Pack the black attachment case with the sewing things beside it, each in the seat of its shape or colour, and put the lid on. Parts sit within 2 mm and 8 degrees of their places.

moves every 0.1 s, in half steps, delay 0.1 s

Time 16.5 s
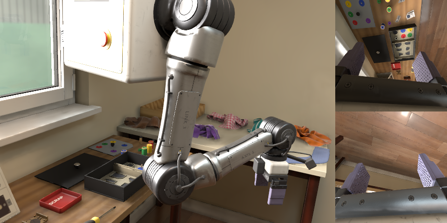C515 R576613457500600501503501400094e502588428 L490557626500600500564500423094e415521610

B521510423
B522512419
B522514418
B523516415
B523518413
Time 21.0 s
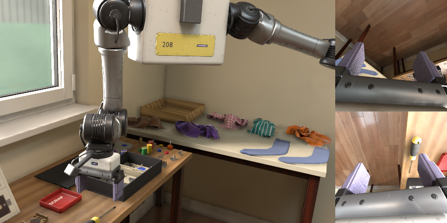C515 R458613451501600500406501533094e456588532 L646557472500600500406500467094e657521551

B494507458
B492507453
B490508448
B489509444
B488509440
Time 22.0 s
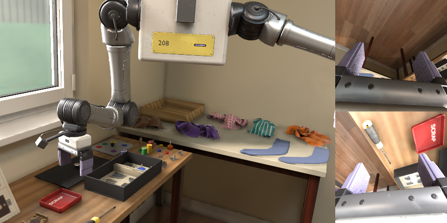C515 R432613492501600499426501567094e462588568 L613557437500600500400500507094e653521505

B475510419
B473509417
B470507414
B469506412
B467505411
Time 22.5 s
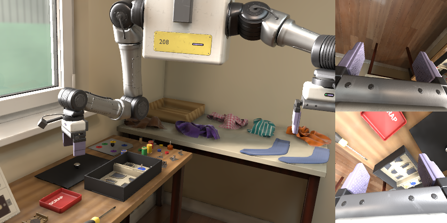C515 R422613532500600499449501586094e473588597 L579557427500600500406500535094e637521480

B466502410
B465499409
B465498408
B465496408
B465493408
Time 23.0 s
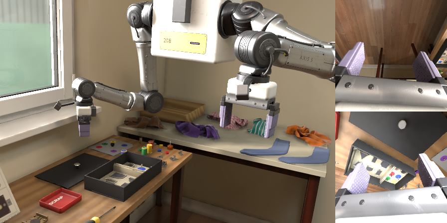C515 R422613581500600499479501598094e491588627 L538557431500600500423500563094e609521464

B466491407
B467489408
B469487410
B471486411
B473485412
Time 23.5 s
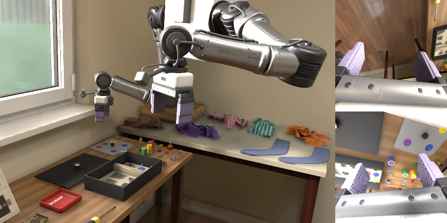C515 R433613632500600499511501599094e512588653 L495557453500600500447500585094e572521460

B475483414
B477483416
B480483418
B483483422
B485483425
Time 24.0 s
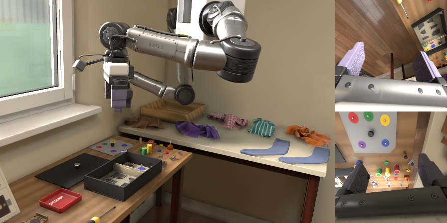C515 R453614674500600499540501592094e533588671 L458557485500600500475500597094e534521469

B486484428
B488485431
B491486436
B493487440
B494488444
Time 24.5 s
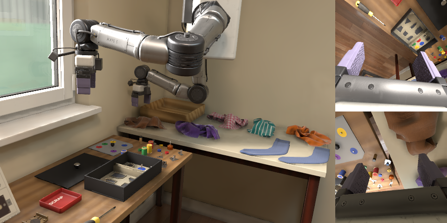C515 R473613703499600499561501579094e550588680 L433557518500600500499500600094e503521484

B494489447
B496491453
B497492457
B498493462
B498494467
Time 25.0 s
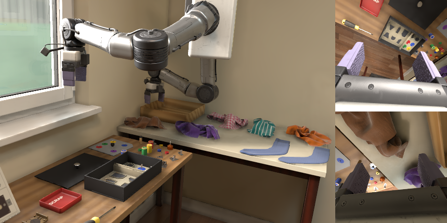C515 R490613720499600500574501567094e561588683 L418557544500600500516500599094e483521498

B498495473
B499496478
B500497484
B500498489
B499499494
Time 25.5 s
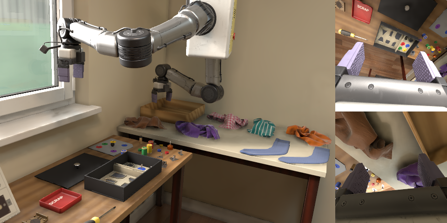C515 R499613726499600500579501561094e566588684 L412557558500600500524500597094e474521505

hold
hold
hold
hold
hold
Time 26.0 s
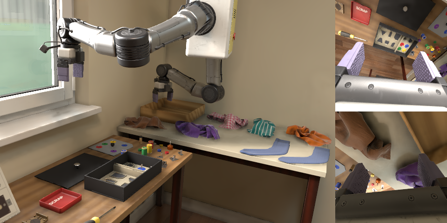C515 R500613727499600500580501560094e566588684 L412557559500600500525500597094e474521505

hold
L500502500500500500460
L504510504
L507520509
L515540519500504500500
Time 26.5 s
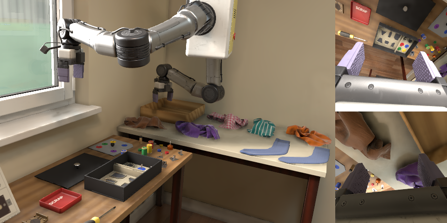C515 R500613727499600500580501560094e566588684 L413559559500600500525500597094e474521505

L520560530500508500500
L529578540500514500500
L534588549500520500500
L538590553500526500500
L542590557500528500500
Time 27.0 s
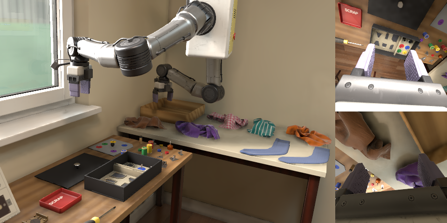C515 R500613727499600500580501560094e566588684 L420578570500600500538500592054e474530509

L544588559500530500500
L546586560500530500500
L547582564500532500500
L547580566500532500500
L549580568500532500500
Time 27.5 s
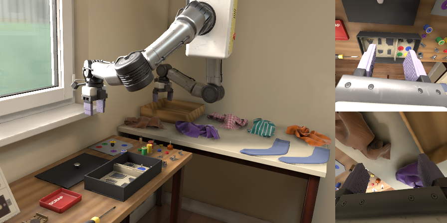C515 R500613727499600500580501560094e566588684 L432600585500600499562500579054e475543517

L549576568500534500500
L551574570502536500500
L551572570502536502500
L551570568500538500500
L551568566500540500500
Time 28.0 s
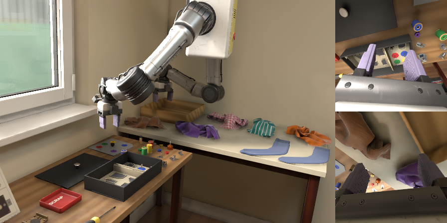C515 R500614727500600500580501560094e566588684 L445619603500600500583500555054e475556529

L544562561500540500500
L540558555500536500500
L534556549500526500500e499528544
L531556540500514500500
L520544528
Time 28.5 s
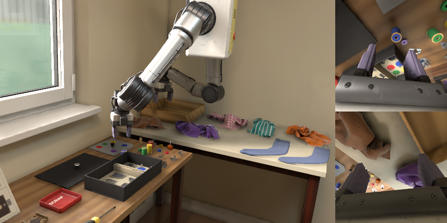C515 R500614727499600500580501560094e566588684 L455635616500600500595500531054e476565541

L511530513
L502516502
hold
hold
hold
L500516496
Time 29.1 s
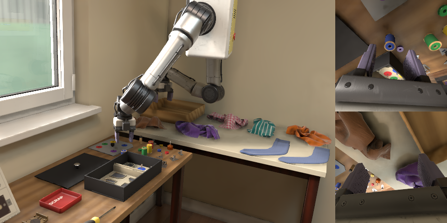C515 R500613727499600500580501560094e566588684 L457639618500600500595500531054e477567543

L503534492
L505548488
L503550486502500500484
L501542488
L500530494
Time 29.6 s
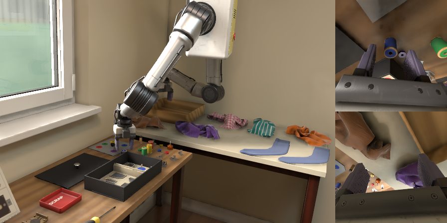C515 R500613727499600500580501560094e566588684 L457650615500600500595500531054e480569544

L500514500
hold
L500500500
L500500500500500500462
hold
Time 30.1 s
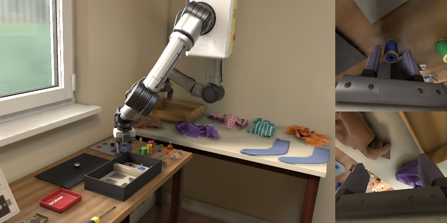C515 R500614727499600500580501560094e566588684 L457651615500600500595500531029e480570545

hold
hold
L500492500
L500478500
L500458498500504500500
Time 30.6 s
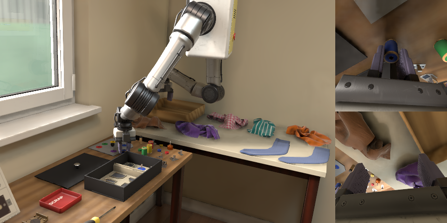C515 R500613727499600500580501560094e566588684 L457650616500600501595500531026e480569544

L502438494500508500500
L509432487500518500500
L520438477500528500500
L531450464498536500500
L538466455498538500500
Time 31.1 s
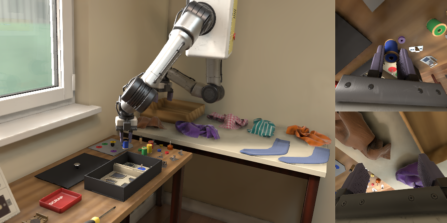C515 R500613727499600500580501560094e566588684 L461634611499600500599501513026e477562535

L542482449500538498500
L546492445500538498500
L548498443500540500500
L546502445500540500500
L544508447500538500500
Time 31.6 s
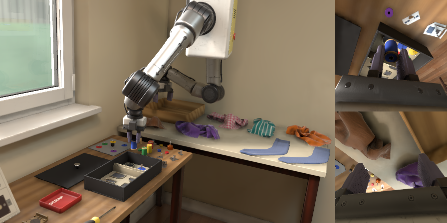C515 R500614727499600500580501560094e566588684 L472632597500600500598500478026e481554522

L542516449500536500500e511472467
L537526457500532498500
L524536468500524500500
L515536481500514500500
L509528493
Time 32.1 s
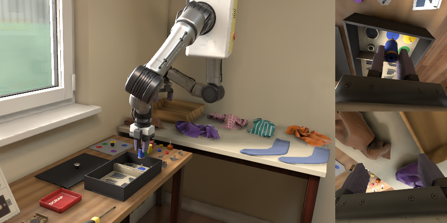C515 R500614727499600500580501560094e566588684 L480639587500600501589500455026e483551517

L502518498
L498508500
hold
hold
hold
L498510500
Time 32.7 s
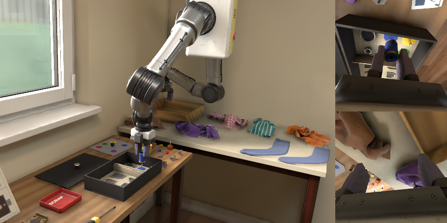C515 R500613727499600500580501560094e566588684 L480641587500600501589500455026e484552517

L498520500500502500500
L500524500
L500522502
L500520500
L500522500
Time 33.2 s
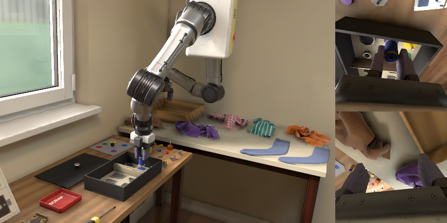C515 R500614727499600500580501560094e566588684 L480646587500600501589500454026e484554519

L500520500
L500518500
L500510500
L500504500
hold
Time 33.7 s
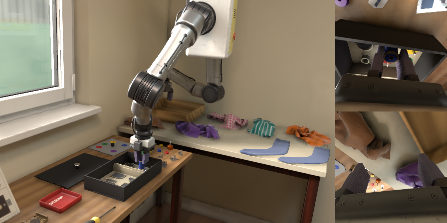C515 R500613727499600500580501560094e566588684 L480650587500600501589500454026e485556521

hold
L500500500500500500518
hold
hold
hold
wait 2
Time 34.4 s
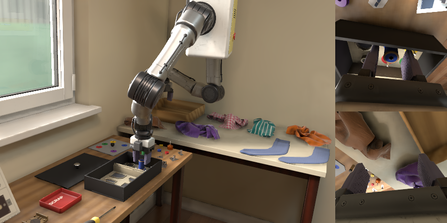C515 R500613727499600500580501560094e566588684 L480650587500600501589500454044e485556521

L500492500
L500474500
L500460502498500500500
L499456508
L504462528500500500510
L508474557
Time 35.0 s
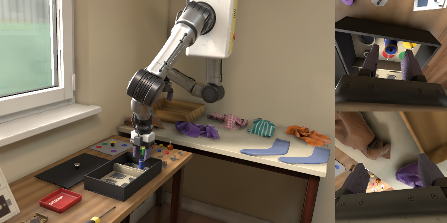C515 R500614727499600500580501560094e566588684 L480642588500600500589500454044e483554519

L510486585
L510494605
L511498615
L513500617
L513500617500498500500
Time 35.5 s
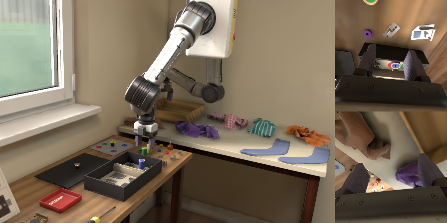C515 R500613727499600500580501560094e566588684 L483639612500600500589500454054e480566538

L513500615e488542605
L513504615
L512508613
L512514603
L510522587
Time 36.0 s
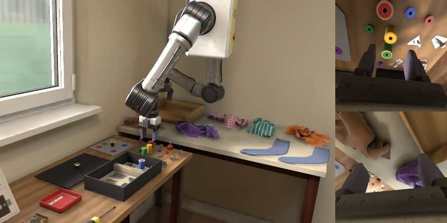C515 R500613727499600500580501560094e566588684 L486641641500600500589500455054e480575565

L506526559
L504524528
L502516506
L500508498
hold
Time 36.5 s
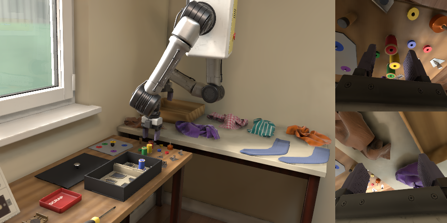C515 R500614727499600500580501560094e566588684 L487646652500600500589500455054e482577573

hold
L500514498500498500500
L500526498500498500484
L500528500
L500522502
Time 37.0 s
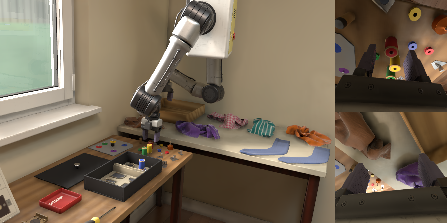C515 R500614727499600500580501560094e566588684 L487649651500600500590500456054e483578574

L500512500
hold
hold
L500500500500500500462
hold
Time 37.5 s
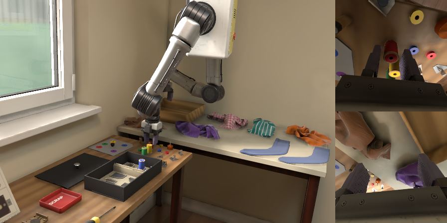C515 R500613727499600500580501560094e566588684 L487651651500600500590500456034e483578574

hold
hold
L500492500
L500480500
L498460496
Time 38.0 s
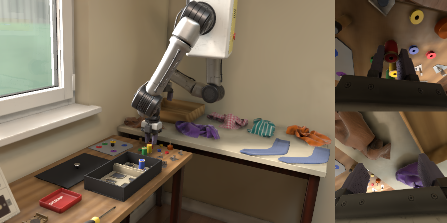C515 R500614727499600500580501560094e566588684 L488650652500600500590500456027e483578574

L499442492
L496434478
L491438457
L489448435
L486460417
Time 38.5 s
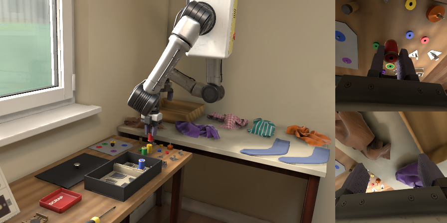C515 R500613727499600500580501560094e566588684 L486636646500600500590500456027e479574563

L485472403
L484484396
L482492392e495456401
L482498392
L482500392
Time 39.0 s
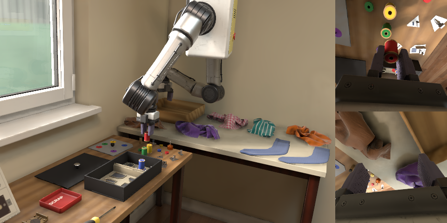C515 R500614727499600500580501560094e566588684 L482630620500600500590500456027e477565538

L484502394
L484504394
L484506394
L484512396
L484520398
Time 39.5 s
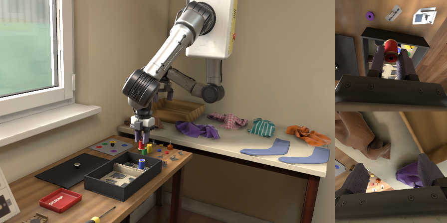C515 R500613727499600500580501560094e566588684 L478631593500600500590500456027e482550517

L484530415
L491538439
L494538467
L499530486
L500516496
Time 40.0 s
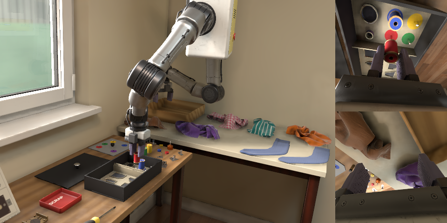C515 R500613727499600500580501560094e566588684 L475640577500600500590500456027e485546511

L500506500
hold
hold
hold
L500510502
L500520502
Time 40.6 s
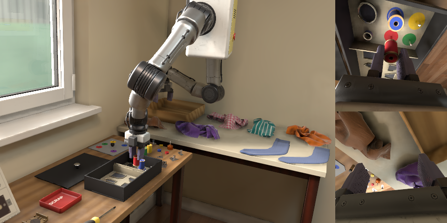C515 R500614727499600500580501560094e566588684 L475642577500600500590500456027e485547512

L502526500
L502522500
L500522498
L498520500
L500520500
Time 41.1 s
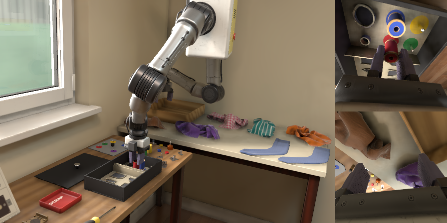C515 R500613727499600500580501560094e566588684 L475648577500600500590500456027e486550514

L500518502
L500512500
hold
hold
L500500500500500500517
hold
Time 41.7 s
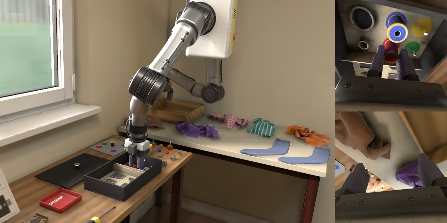C515 R500614727499600500580501560094e566588684 L475650577500600500590500456027e486551515

hold
hold
hold
hold
L500492500
L500478500
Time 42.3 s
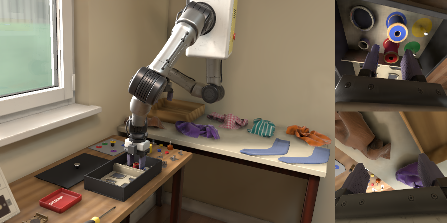C515 R500613727499600500580501560094e566588684 L475650577500600500590500456044e486551515

L500464502
L499458508
L500462528500500500496
L498470554e480510523
L498480580
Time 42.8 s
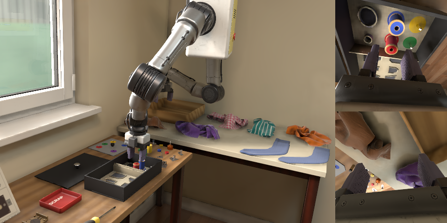C515 R500614727499600500580501560094e566588684 L475641581500600500590500456042e484549515

L499486598
L500492606
L500498610
L498500610
L498500610
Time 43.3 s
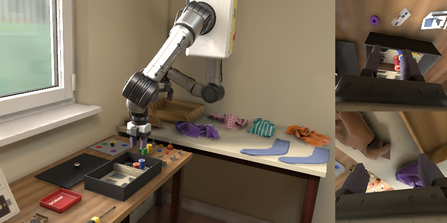C515 R500614727499600500580501560094e566588684 L475639606500600500590500456040e478562533

L498500610
L498500610
L498498610
L500498610
L500500610e488520605
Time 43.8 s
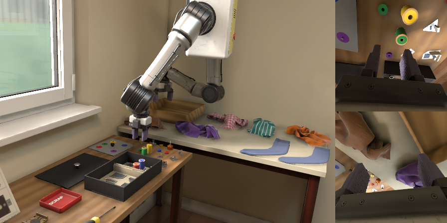C515 R500613727499600500580501560094e566588684 L474638634500600500590500456040e475571558

L500502610500502500500
L498506608
L500510606
L499516596
L498522578
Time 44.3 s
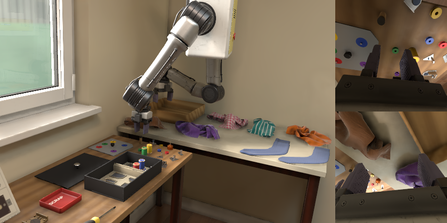C515 R500613727499600500580501560094e566588684 L475640662500600500589499455040e475574585

L498526548
L500524522
L502516504
L500508500
hold
